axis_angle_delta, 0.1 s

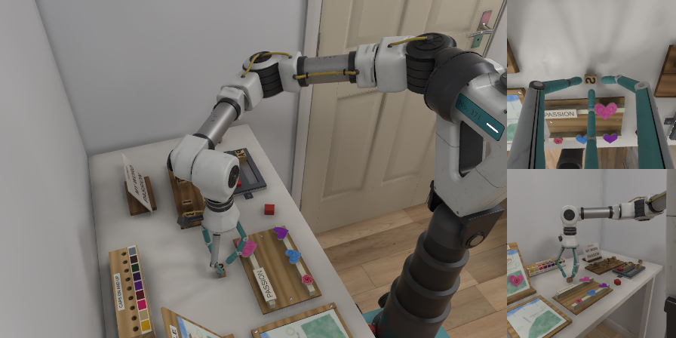R 534 -131 43, 0 0 -100, -51 -86 0, 33, tips 0 -29 200, 26 14 200, -9 6 200. Base. Camera 655 490 892, -23 -72 -66, -95 30 0

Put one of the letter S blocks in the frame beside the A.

position: -0.2 0.2 -1.4; rotation: -0.37 0.18 -0.91 1.1; gripper: 3.3; thumb: 0.0 -0.1 0.0; index: 0.1 0.1 0.0; middle: 0.0 -0.1 0.0
base: 0.0 0.0 0.0
